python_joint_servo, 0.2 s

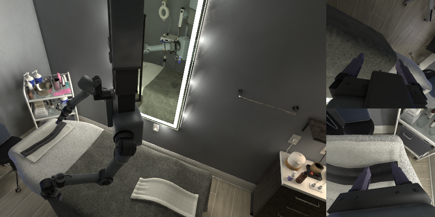R joints 69 64 -119 60 -13 -7 -56, 541 -668 119, 52 -28 -81, -47 -88 0, 60. L joints 18 -5 -4 84 23 -100 48, 540 185 155, 5 -13 -99, 91 -41 10, 94. Torso joints 477. Base. Camera 197 1064 1613, -32 -72 -62, -94 32 11
right.servo_j([1.202, 1.114, -2.080, 1.055, -0.222, -0.128, -0.969])
right.gripper.move(0.060)
left.servo_j([0.319, -0.086, -0.078, 1.465, 0.403, -1.744, 0.842])
left.gripper.move(0.094)
torso.move(0.477)
base.move(0.000, 0.000, 0.000)

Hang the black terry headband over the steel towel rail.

right.servo_j([1.130, 1.050, -2.070, 0.968, -0.184, -0.114, -0.934])
